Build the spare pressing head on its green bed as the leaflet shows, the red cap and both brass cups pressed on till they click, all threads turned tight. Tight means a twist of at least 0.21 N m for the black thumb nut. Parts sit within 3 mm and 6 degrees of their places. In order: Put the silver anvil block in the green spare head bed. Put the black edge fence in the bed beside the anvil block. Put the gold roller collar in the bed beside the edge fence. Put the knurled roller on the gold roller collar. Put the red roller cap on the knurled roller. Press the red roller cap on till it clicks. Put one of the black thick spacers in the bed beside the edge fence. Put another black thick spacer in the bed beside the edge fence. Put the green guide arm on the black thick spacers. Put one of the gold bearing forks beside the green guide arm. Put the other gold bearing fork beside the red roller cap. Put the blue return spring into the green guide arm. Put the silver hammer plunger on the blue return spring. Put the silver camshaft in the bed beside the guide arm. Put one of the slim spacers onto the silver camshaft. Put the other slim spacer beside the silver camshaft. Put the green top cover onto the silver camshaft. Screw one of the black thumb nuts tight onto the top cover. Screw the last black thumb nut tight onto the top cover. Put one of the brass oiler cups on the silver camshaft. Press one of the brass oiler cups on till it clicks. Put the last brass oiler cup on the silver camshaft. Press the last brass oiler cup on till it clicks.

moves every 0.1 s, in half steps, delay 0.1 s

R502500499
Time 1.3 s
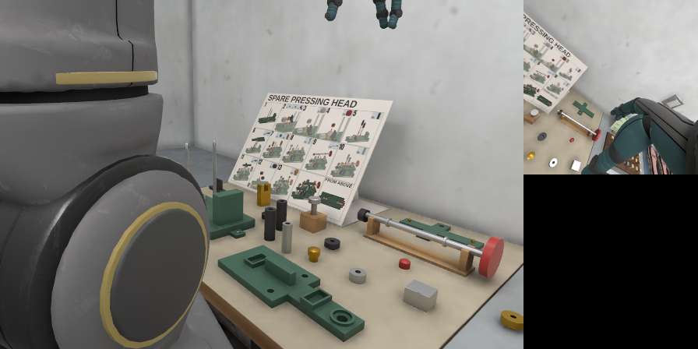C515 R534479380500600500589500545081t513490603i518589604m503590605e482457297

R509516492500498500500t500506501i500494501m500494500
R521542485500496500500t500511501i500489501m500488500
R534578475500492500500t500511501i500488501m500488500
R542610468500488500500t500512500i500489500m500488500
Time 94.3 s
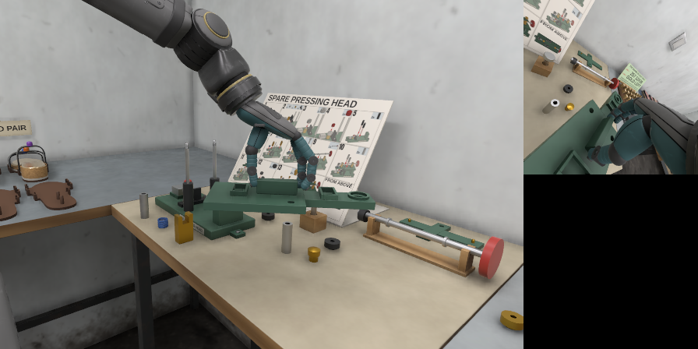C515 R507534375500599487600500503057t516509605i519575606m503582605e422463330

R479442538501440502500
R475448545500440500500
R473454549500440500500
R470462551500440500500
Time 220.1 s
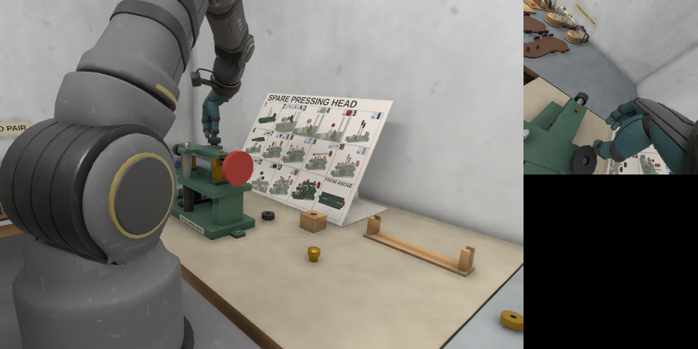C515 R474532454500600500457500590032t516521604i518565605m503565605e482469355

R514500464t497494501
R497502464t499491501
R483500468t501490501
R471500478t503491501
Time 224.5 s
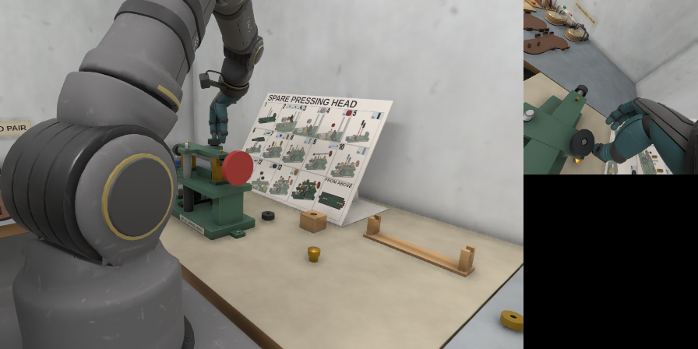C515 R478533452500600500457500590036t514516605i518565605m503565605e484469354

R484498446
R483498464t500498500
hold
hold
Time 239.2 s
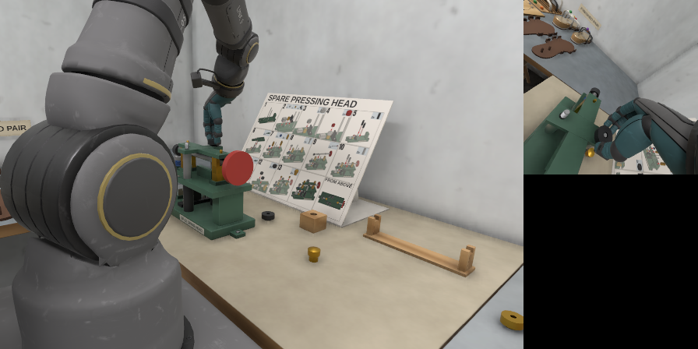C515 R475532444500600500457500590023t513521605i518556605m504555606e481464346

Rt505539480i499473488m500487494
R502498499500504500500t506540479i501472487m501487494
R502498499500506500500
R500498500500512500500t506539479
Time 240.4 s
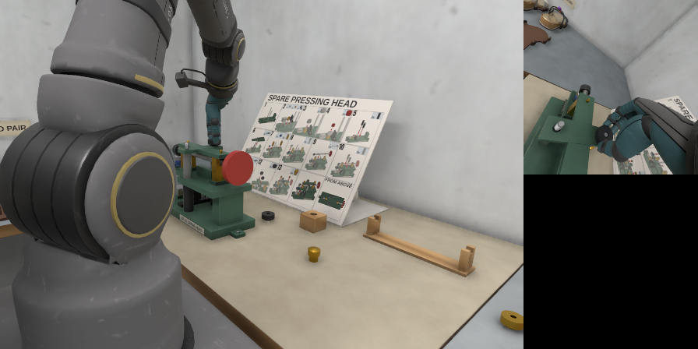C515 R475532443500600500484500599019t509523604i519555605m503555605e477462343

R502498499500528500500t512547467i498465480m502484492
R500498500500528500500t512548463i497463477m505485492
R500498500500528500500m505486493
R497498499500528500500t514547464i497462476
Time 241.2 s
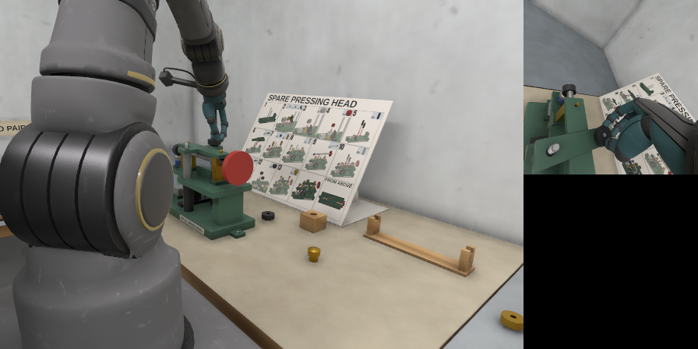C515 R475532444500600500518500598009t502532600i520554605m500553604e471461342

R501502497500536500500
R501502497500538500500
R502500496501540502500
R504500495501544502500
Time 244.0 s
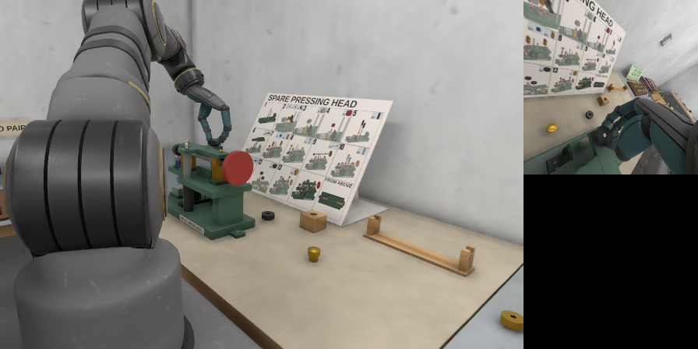C515 R476532443500600500593500463007t502534600i521554605m503553604e457486372

hold
R500496500t517529483i495474487m501488494
R500488500t504508498i498493498m500497499
R500480500t500499500i500501500m500501500
R499472498t500498500i500501500m500501500
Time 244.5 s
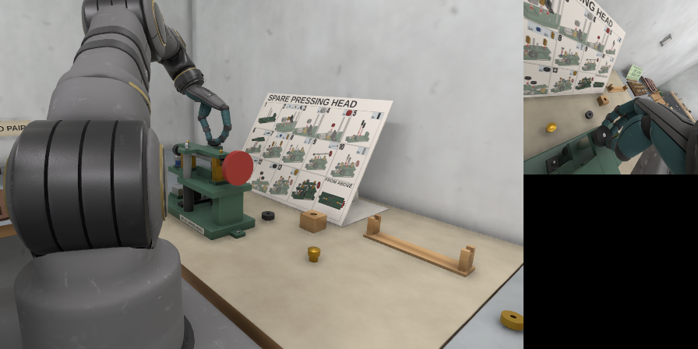C515 R475532443500600499593500463009t502533600i522555605m503554605e457486372

R501472497t500498500i500501500m500502500
R502480499t502491502i500505500m500505500
R504488500t506485503i498510500m500511500
Rt508484504i497511500m500511501
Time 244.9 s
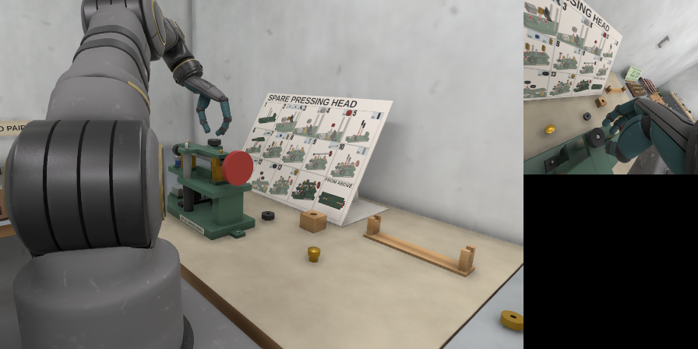C515 R475527443500600500593500463016t503529601i521558605m503557605e457486372

Rt507488503i497506500m501507501
Rt505493501m501501500
Rt503497501
Rm500499500
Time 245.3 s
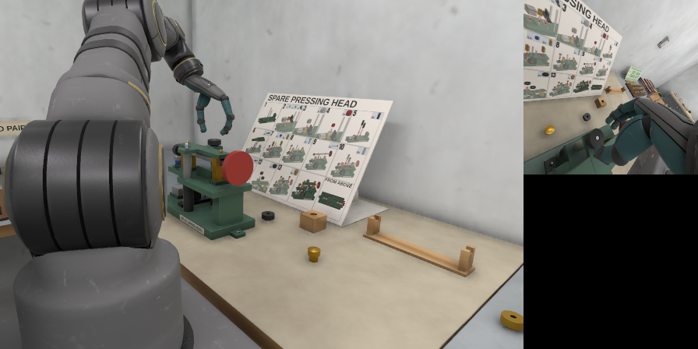C515 R475527444500600500593500463038t511515604i518566605m504566605e457486373

Rt501499500
R501498497500494500500t501500500
R501498497500484500500
R502498499500466500500
R502500499500446500500
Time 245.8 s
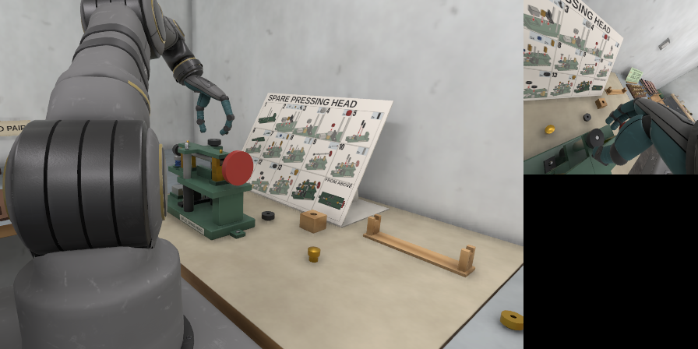C515 R475527443500600500595500469039t512514604i518566605m504565605e457482370

R502498499500428500500
R501498497500416500500
R502498499501412502500
R502500499501410502500
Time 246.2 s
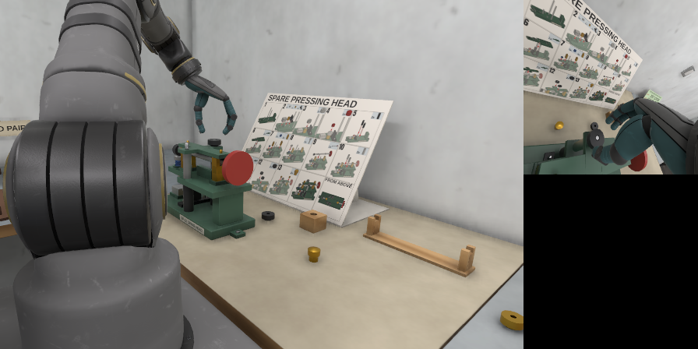C515 R475527443500600499600500506039t512514604i518566605m504565605e458473361

R502498499500410500500
R502498499502410499500
R502498499501410502500
R502500499501410502500
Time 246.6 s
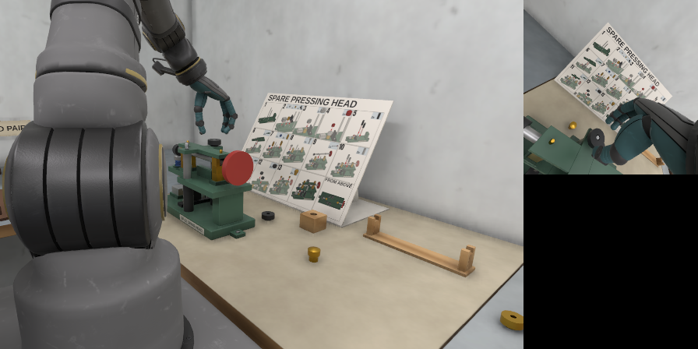C515 R475527443500600499581500559039t512514604i518566605m504565605e463464349

R503500498500410500500
R503498498502410499500
R504498500500410500500
R504498500500410500500
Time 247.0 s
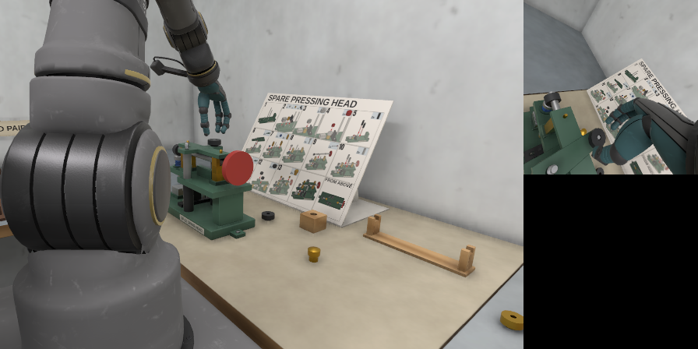C515 R475527443500600499536501593039t512514604i518566605m504565605e468461342

R503498501501412502500
R503498501501414502500
R503498501501426502500
R503498501501444502500
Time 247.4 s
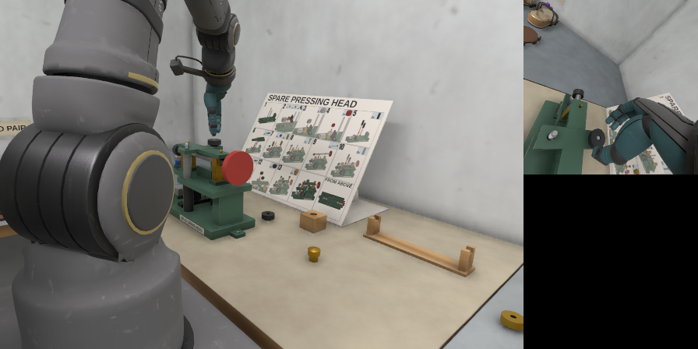C515 R475527443500600500483500599039t513514604i518566605m504565605e475461342

R500504500500466500500
R502514499500484500500
R501522497500494500500
R502526499
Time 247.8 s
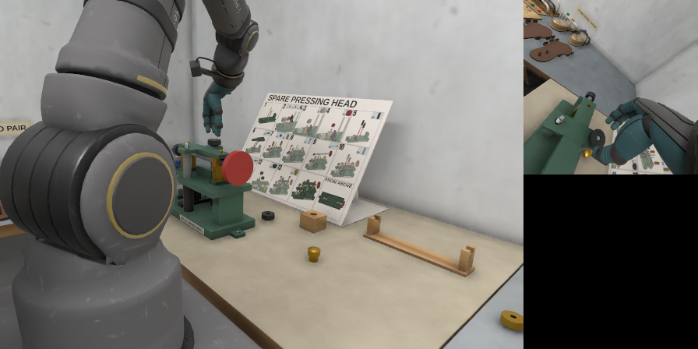C515 R475528443500600500458500591039t512514604i518566605m504565605e479463345

R502522499
R502516499
R502508499
hold
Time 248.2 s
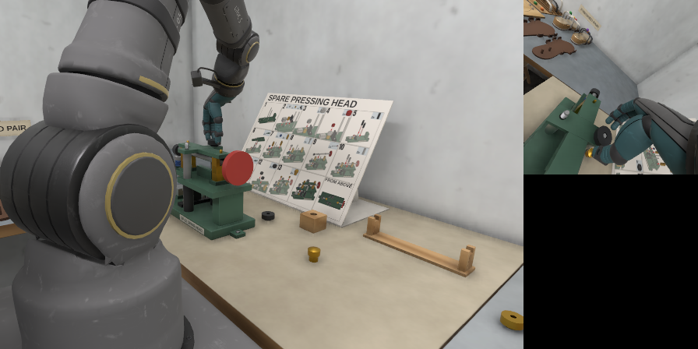C515 R475532443500600500457500590039t512514604i518566605m504565605e480464346

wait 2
Rt500503500i500497500m500497500
Rt500505500i500495500m500495500
Rm500495500
Rt500504500i500495500m500495500
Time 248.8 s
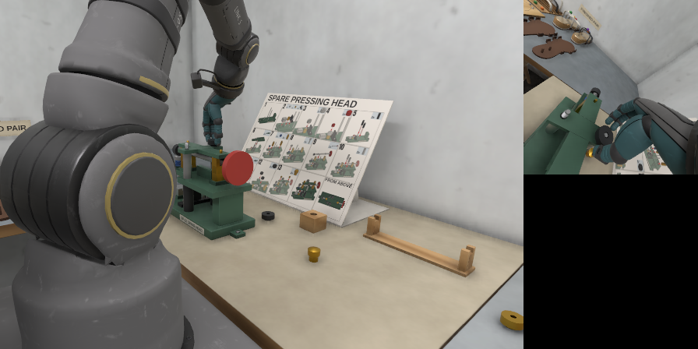C515 R475533443500600500457500590035t513516604i518563605m504563605e480464346

Rt500504500i500495500m500495500
Rt500504500i500495500m500495500
Rt500504500i500495500m500495500
Rt501510497i499493498m500496498
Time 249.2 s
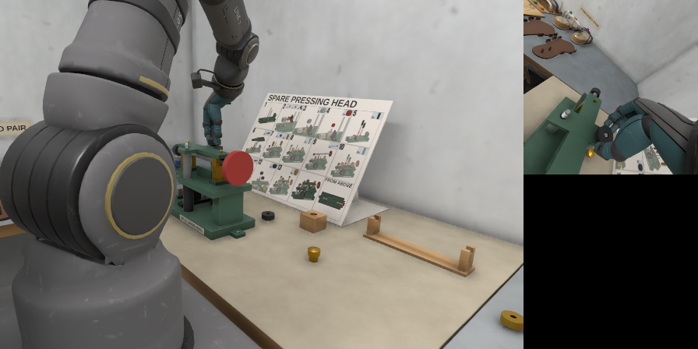C515 R475532444500600500457500590025t513520605i518558606m504557606e480464346

Rt504532486i499479492m500489495
Rt507548469i498467482m501482490
Rt508549466i498466481m501481490
R503498501500504500500t506544472i497470484m501481491
R504498500500506500500t506543474i497472486m500481492
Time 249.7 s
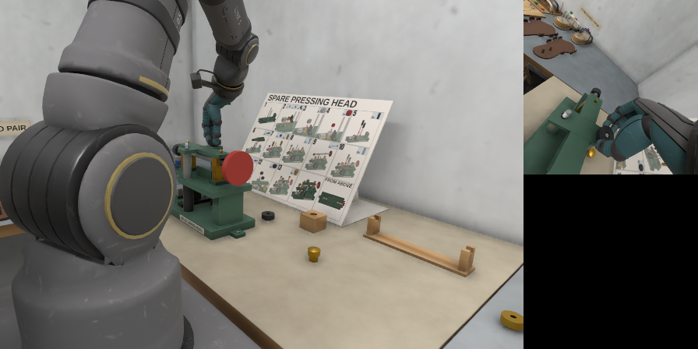C515 R475533443500600500457500590019t513523604i519554605m504556605e480464346

R504498500500510500500t508546468i497469483m500480491
R504498500500514500500t509549463i497466480m499478489
R503498501500520500500t509549462m499477488
R504498500500524500500
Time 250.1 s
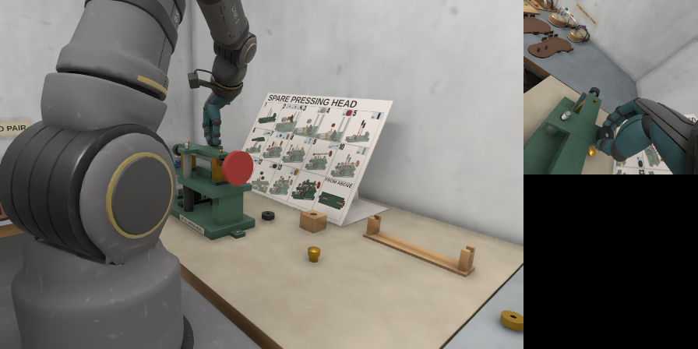C515 R475533443500600500462500592019t513524604i519554605m507557605e479463346

R504498500500526500500
R505498501502528499500
R508498502502528499500
R508498502500530500500
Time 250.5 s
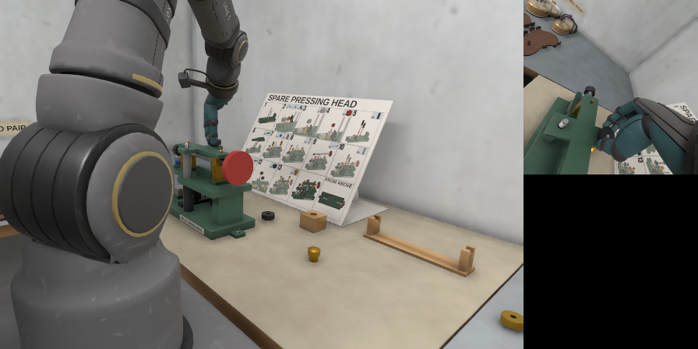C515 R474533443500600500478500598018t512524604i519553604m503557605e475462344

R508498502500530500500
R507498500500530500500
R509498499500528500500
R509498499500528500500
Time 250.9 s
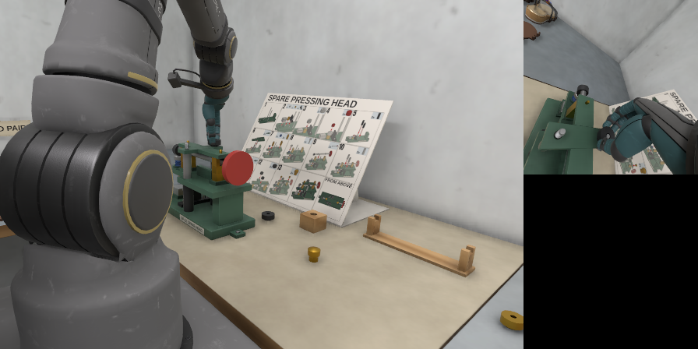C515 R474533443500600500493500600018t512524604i519553604m503557605e473461343

R509498499500530500500
R509498499500530500500
R509498499500530500500
R509498499500530500500
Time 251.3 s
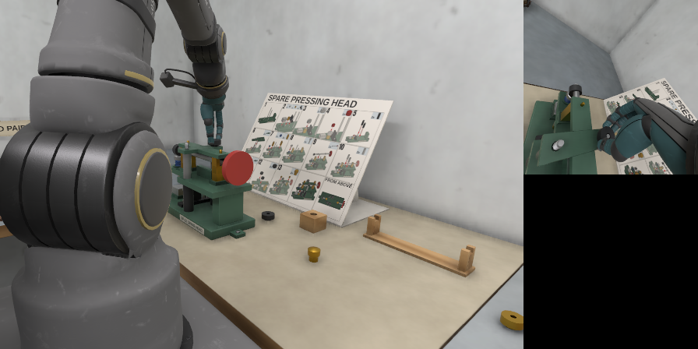C515 R474533443500600500510500599018t511524604i519553604m503557605e471461342

R509498499500534500500
R509498499500534500500
R511498498500530500500
R510498497500522500500
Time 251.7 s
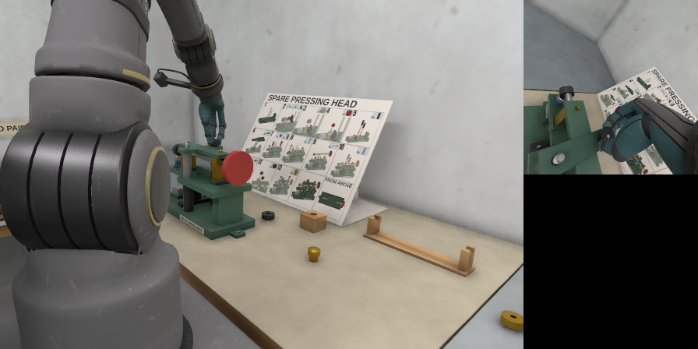C515 R474533444499600500529500596018t510524603i519553604m504557605e468461343

R510498497500518500500t513548462m501475487
R510498497499516498500
R510498497499518498500
R510498497499518498500
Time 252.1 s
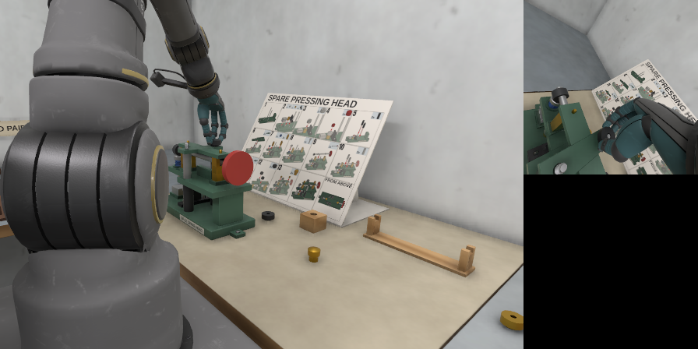C515 R474533444500600500539500592018t510525603i519553604m503557605e467461343

R511498496500518500500
R511498496500518500500
R511498496500518500500
R511498496498518501500
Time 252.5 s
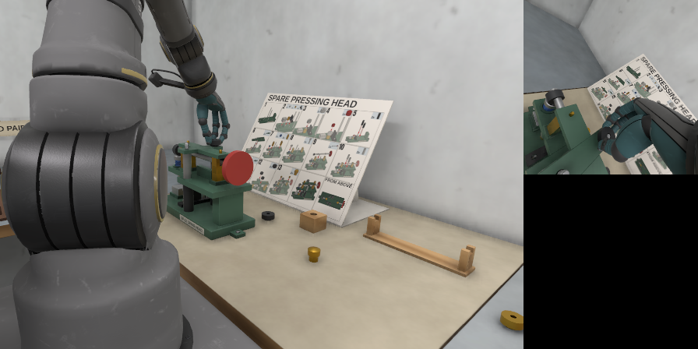C515 R474533444500600501548499588018t510524603i519553604m502557605e466462344

R503498498500496500500
Rt514548462
hold
hold
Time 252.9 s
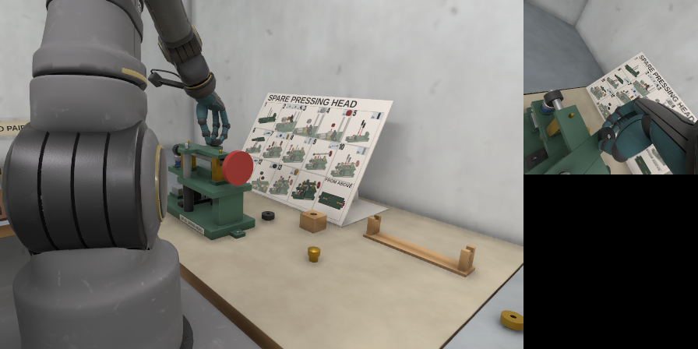C515 R474533444500600501548499588018t511525603i519552604m502557605e466462344

hold
Rt507534482i498479490m502484493
R505496497t501506498i499496499m500497499
Rt499499500i501500500m500501500
R505492497t500499500i501501500m500501500
R507472496500496500500t500499500i500501500m500502500
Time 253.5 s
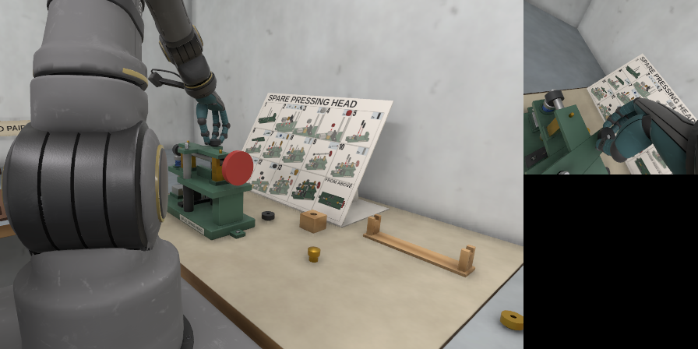C515 R474533444500600501548499588021t513523604i519554605m502559606e466462344

R513456495500486500500t500499500i500501500m500502500
R547478486498464501500t500492500i500507500m500507500
R583522476498444501500t500488500i500513500m501511499
R604564471498432501500i499511500m501508499
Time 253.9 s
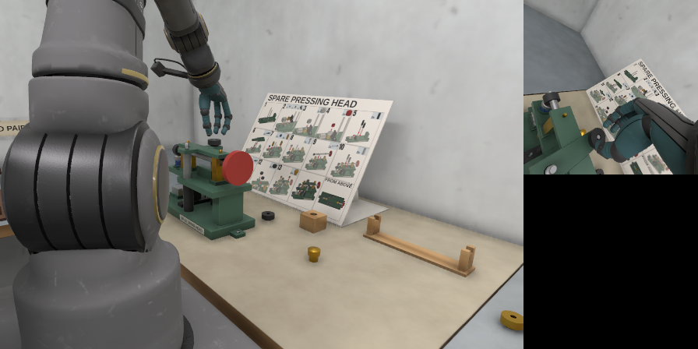C515 R477528443500600500540500592027t513520604i519557605m502562606e468461341

R602586472500430500500t499495500i499506500m501502499
R596602473502428499500m501499500e594526528
R594610474502424499500
R582608477503430501500
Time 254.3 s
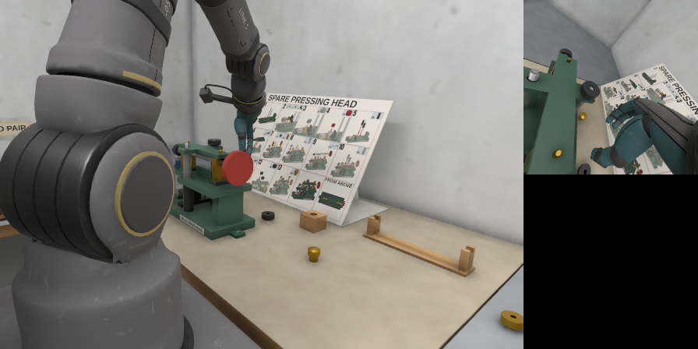C515 R494542438500600499498501600045t513511604i518567605m503568605e479462343

R560596483503440501500
R535568488502458499500
R518536494
hold
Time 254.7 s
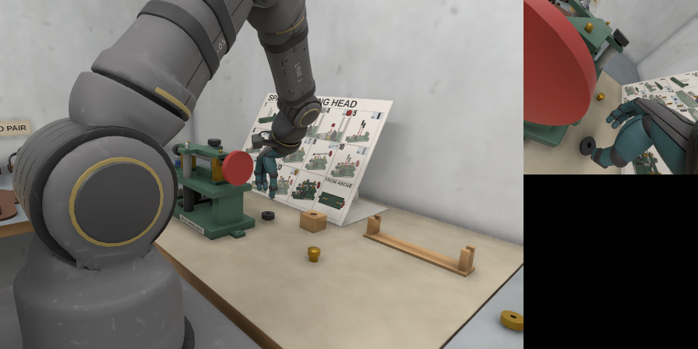C515 R506559435500600500461500592044t512511604i518567605m503568605e497471349

R502500499
hold
hold
R500514500
R500536500
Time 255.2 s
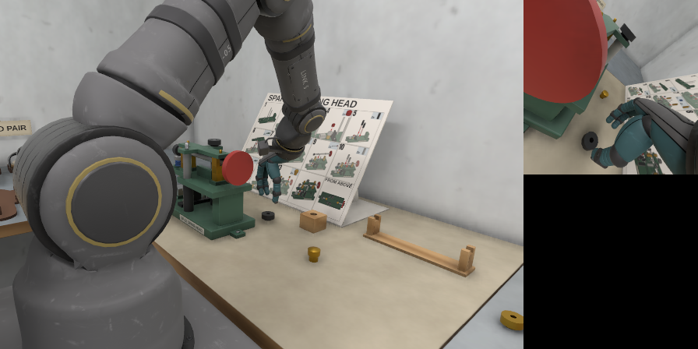C515 R507561435500600500458500591044t512511604i518567605m503568605e499472349

R500550500
R502552499
R502540499
R502526499
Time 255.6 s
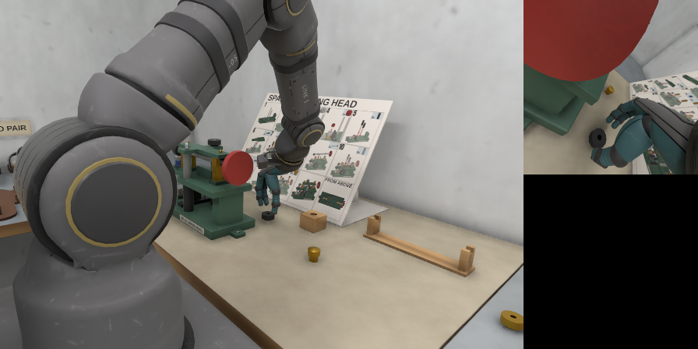C515 R506568435500600500458500591044t512511604i518567605m503568605e502476351

R502512499
hold
hold
hold
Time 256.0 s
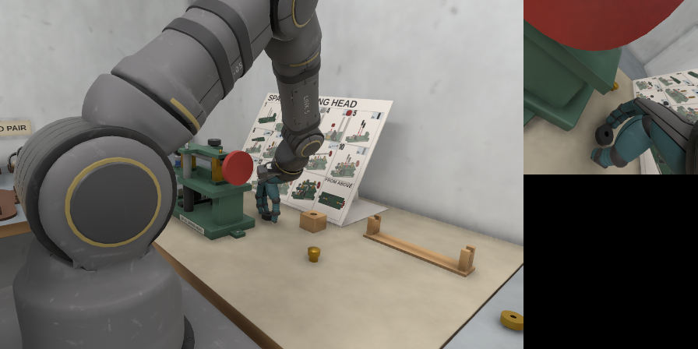C515 R506572435500600500458500591044t512511604i518567605m503568605e503478352

Rt501509501i500491500m500491500
Rt502511501i500490500m500489500
hold
Rt501505500
hold
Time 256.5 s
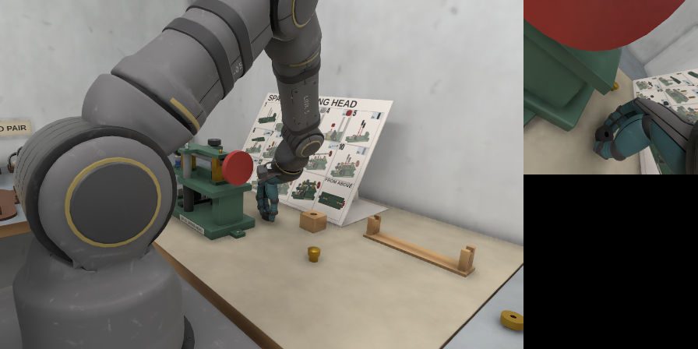C515 R506572435500600500458500591025t514520605i518559605m503558605e503478352

Rt500503499i499498500m500499500
Rt500504499i499497500m500498500
Rt500505498i498497500m500497500
Rt500506498i499496499m500496500
Rt500507499
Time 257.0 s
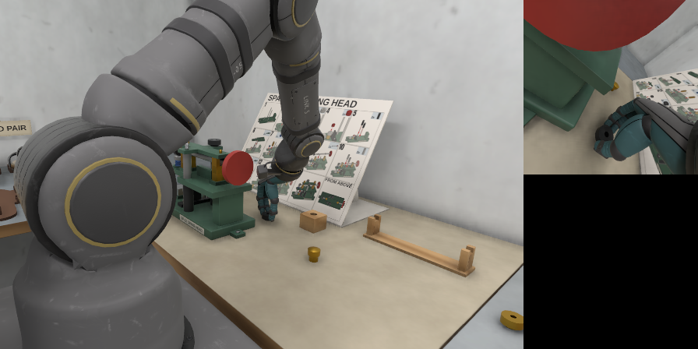C515 R506572435500600500458500591024t514521604i517558606m503557606e503478352

Ri501496499
hold
hold
R500482500498496501500
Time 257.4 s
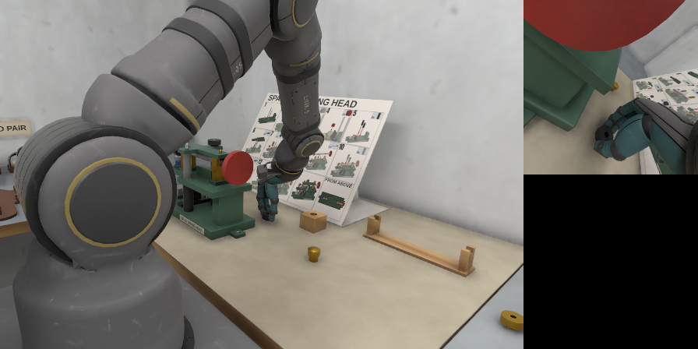C515 R506572435500600500458500591023t514521605i518558605m503556606e503478352

R500462500498490501500
R499430498500474500500
R496404498500458500500
R492380498501444502500
